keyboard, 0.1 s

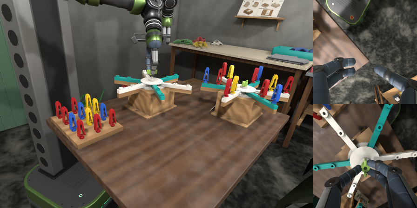R -7 203 758, -1 100 3, -21 -3 98, 10, tips 0 -15 145, 12 12 146, -12 11 146. L 58 148 1131, 0 100 0, -1 0 100, 37, tips 0 28 130, 12 -27 131, -12 -26 131. Base. Camera 354, 2 42 91, 100 -5 0

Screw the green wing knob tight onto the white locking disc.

R> f2 x10
